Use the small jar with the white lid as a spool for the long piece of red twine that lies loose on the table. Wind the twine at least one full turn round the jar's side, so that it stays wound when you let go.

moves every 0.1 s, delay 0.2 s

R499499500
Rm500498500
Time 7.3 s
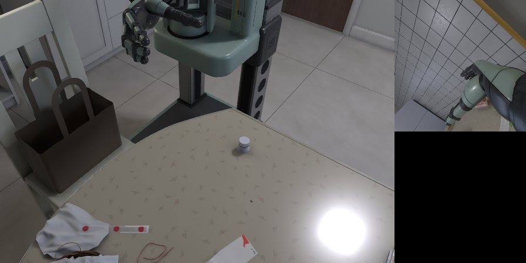C546 R489577384571501429430492429096t515488623i521606624m504606625r487607622e477593461

Ri498500500m500481499r500489501
Ri496500500m500456485r500458494
Ri495500500m502445462r502437467
Rm502459456r503449447
Ri498500500m502482469r502477457
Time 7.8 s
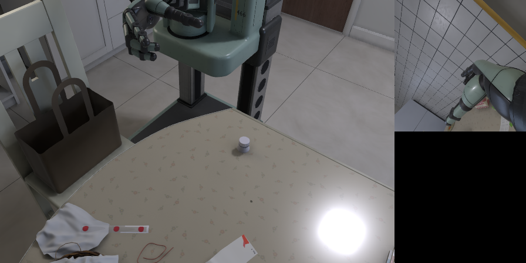C546 R489577384571501429430492429081t515488623i517606624m504562609r488563614e477593461

Rr501496479
Rm500499493r500499493
R499500500i499500500r500500495
R500504499501499501500t500503501i500496501
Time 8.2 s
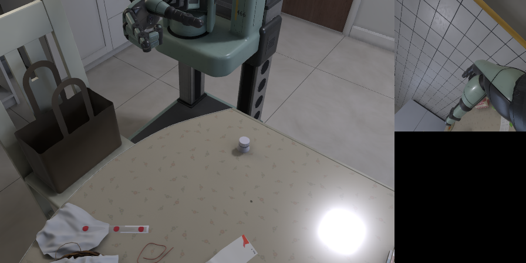C546 R489577384571501429430492429072t515488623i516605624m506544579r490540571e477593461

R503512497503497504500t500507501i500493501r500501498
R508525493507494509500t500510501i500491501
R514540490510491514500t500511500i500493500
R518551489513487517500t500505500i500494500
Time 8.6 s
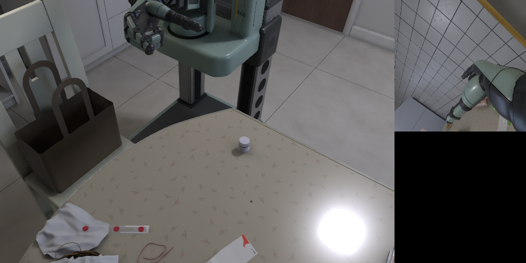C546 R490580383572505431431491428064t515493624i515599625m506543575r490540566e476594460

R521559491514484519500t500505500i500495500
R521562495514482520500t500505501i500494501m500500499
R522563499513480520500t500502500i500499500
R522562504511478520500
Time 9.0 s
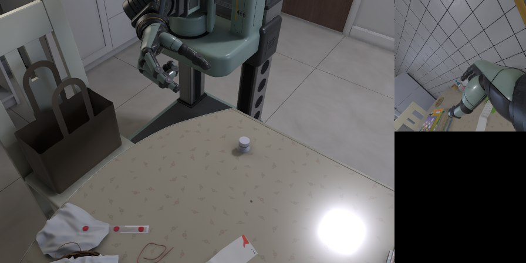C546 R499602380579533448449490415050t515502624i515590625m506543574r490540566e476600453

R522562508510476519500
R521562513509474518500
R520561517509471517500m500500501
R519559521507469515500
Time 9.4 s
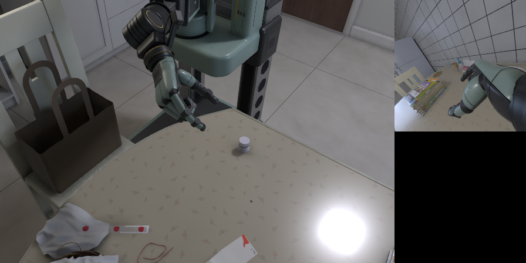C546 R506623383579554473473491404050t515503624i515591625m506543574r490540566e475606448

R518557525506467513500
R517555528504466511500
R515552531503465509500
R512547532501465506500
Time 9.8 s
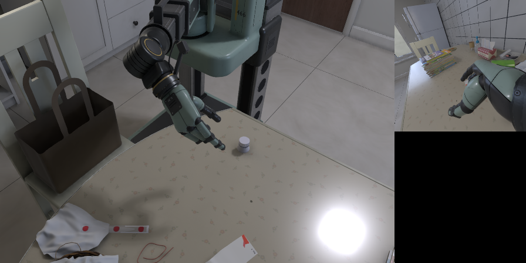C546 R514648394570570511517498402050t515503624i515591625m506543575r490540566e475619439

R510541532500466504500
R507532527500472502500
R505523520500479501500
R502513512500487500500
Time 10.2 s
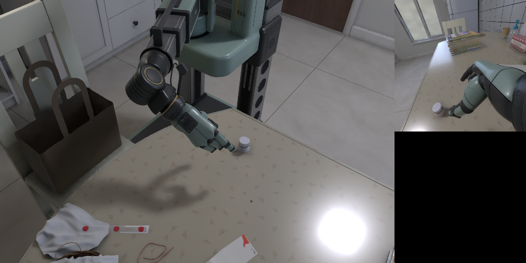C546 R517663405558574534552500414050t515503624i515591625m506543575r490540566e475627435

hold
hold
hold
hold
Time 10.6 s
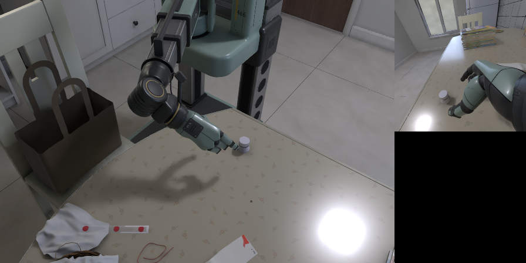C546 R518667409552574543564500423050t515503624i515591625m506543575r490540566e475633432

hold
R499498500
hold
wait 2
R501502502500504499500t500503500i500497500
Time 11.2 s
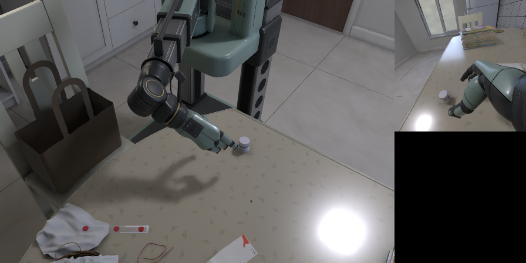C546 R518667409551574543564500423050t515503624i515591625m506543575r490540566e475632432

R504505505501509499500t500506500i500493500
R509509510501518497500t500509500i500490500
R513513513502525496500t500505500i500494500
R516517516502531495500t500504500i500494500
R517519517502533495500t500504500
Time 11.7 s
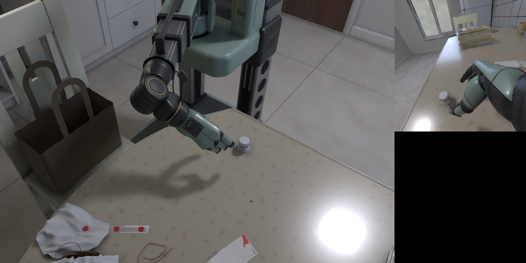C546 R519669410556573538556500417041t515508624i515585625m506543575r490540566e476634437

R518519516501530496500
R518518514501525497500t500499500i499500500
R517516509500517498500t500503500i500495500m500500499r500500499
R515514506500509499500t500501500i500500501r501500500
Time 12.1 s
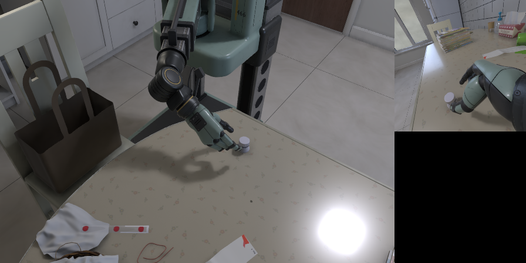C546 R527676416572568513518500402033t515513624i515579625m506543575r490540566e486642462

R511510502500504499500t500502500i501498500r500500501
R507507501i500502500r500500501
hold
Rm500500501
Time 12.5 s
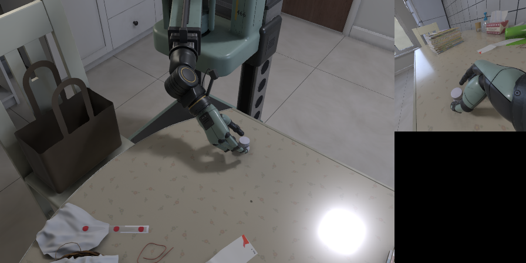C546 R532680417574567505507500400031t515514624i515578626m506543574r490540566e490646467

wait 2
R499500501t500504500i500496500
Rt500505500i500495500
Rt500505500i500495500
R498499501t500504500i500495500
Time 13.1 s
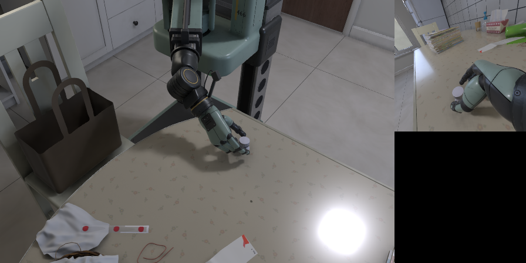C546 R533681417574567505506500400031t515515624i515578625m506543575r490540566e491646467

Rt500504500i500495500
R499499500t500504500i500495500
Rt500504500i500495500
Rt499504500i499495500
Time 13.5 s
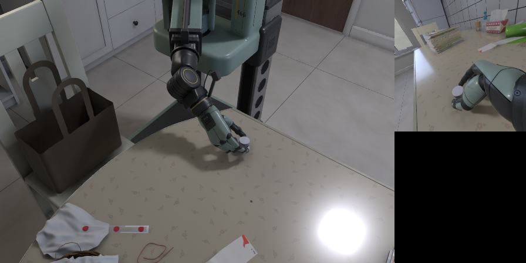C546 R533681418574567505506500400022t516521624i515572626m506543575r490540566e491646467

Rt499504500i499495500
Rt500505500i500494500
Rt500502499i500497499
R499499500t500506499i501493498m500500498r500500498
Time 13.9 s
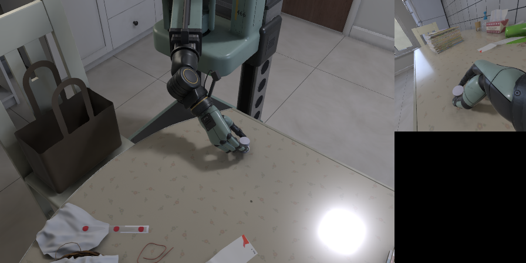C546 R533681418574567505506500400015t515525625i515566626m506543575r490540566e491646467

R498496500t501510497i502489496m500500497r500500497
R496491498500502500500t501512497i502489497m500500497
R490483493500508500500t501513497i501489497m500500497r500500497
R482477486500515500500m500500497r500500497
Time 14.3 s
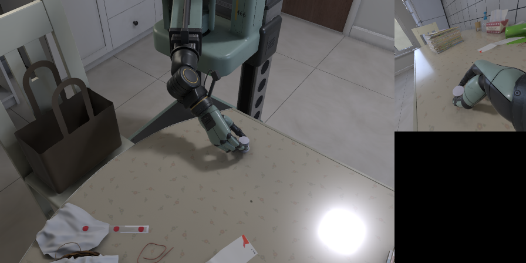C546 R532681418574567505506500400013t515526624i515564625m506544573r490540564e491646467

R472476476500523500500i501489497m500500497
R465479469500528500500m500500497r500500497
R461486467500533500500
R460492467499535500500m500500497r500501497
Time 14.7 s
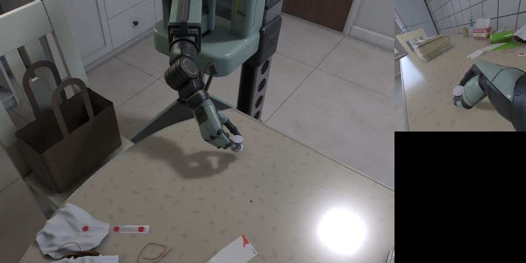C546 R526674411573567490486501401013t515526624i515565625m506544569r490540561e490641469

R461497467499535500500
R461498465499535501500t501511497m500500497r500501498
R461499464499535501500
R462499463499535501500m500501498r500501498
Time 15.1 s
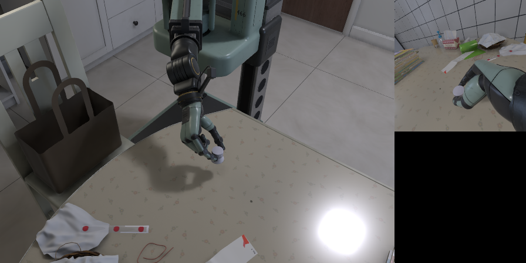C546 R512671398564567462448501415013t515526624i515565625m506544566r490541558e491638468

R463499463499535500500
R462500463499535500500
R462502463499535501500
R463504463499535501500
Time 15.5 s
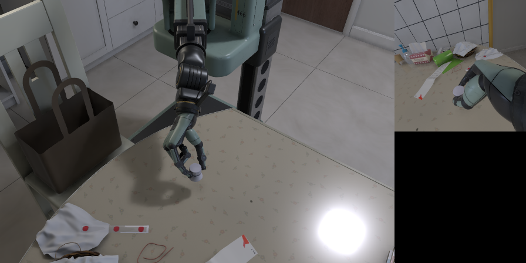C546 R498671384542567439418501443013t515526624i515565625m506545564r490542556e496638459

R465506463500533501500
R468508466500531501500
R474507473500525501500
R482506481500518500500
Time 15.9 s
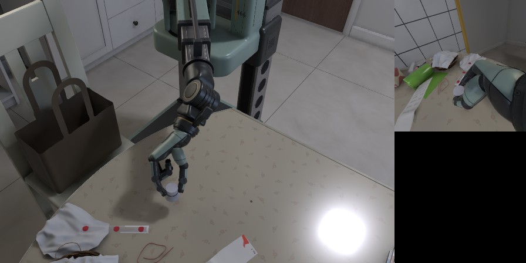C546 R484673370515567427402500481013t515526624i515565625m506545563r490542556e501640442

R490503490500510500500
hold
hold
hold
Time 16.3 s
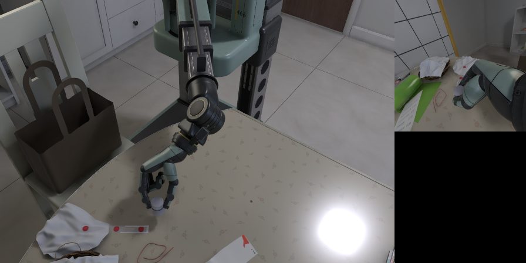C546 R478675364499567426400500501013t515526624i515565625m506545563r490542556e503642428

R499500495499500501500
R498501489497500501500
R496503478494500502500
R495504470492500502500
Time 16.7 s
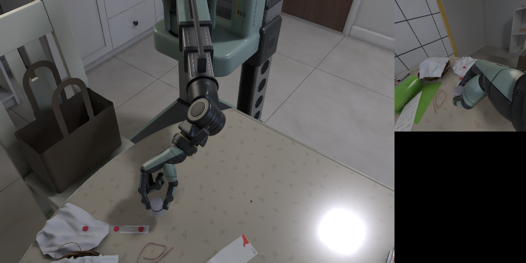C546 R478675362498566425400499501013t515526624i515565625m506545563r490542556e503643427

R495504463490500503500
R495504462490500504500
R495506467491500503500
R496507474492500502500
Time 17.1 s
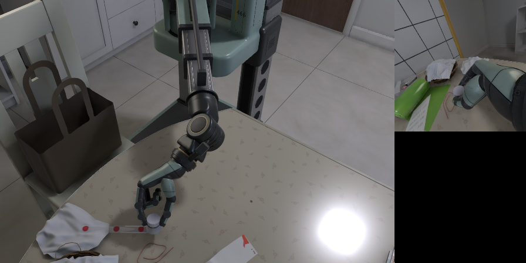C546 R476676352497558419400496502013t515526624i515565625m506545563r490542556e503647421

R497509484
R498510492497500501500
R498508498
R499506501
